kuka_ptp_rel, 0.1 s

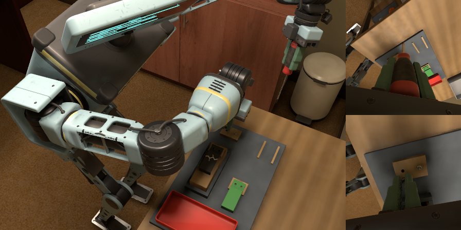R joints 133 2 -96 89 -78 85 -4, 454 71 909, 0 1 -100, 100 -1 0, 7. L joints 147 43 -93 78 -59 95 85, 563 229 1088, 0 -34 -94, 69 -68 24, 29. Torso joints 341. Base. Camera 652 -632 1821, -31 56 -77, 88 48 0

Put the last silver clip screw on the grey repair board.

R: PTP_REL {A1 -0.15, A2 -0.19, A3 -0.10, A4 -0.08, A5 -0.14, A6 -0.13, A7 0.11}
R: GRIP(0.2)
L: GRIP(0.0)
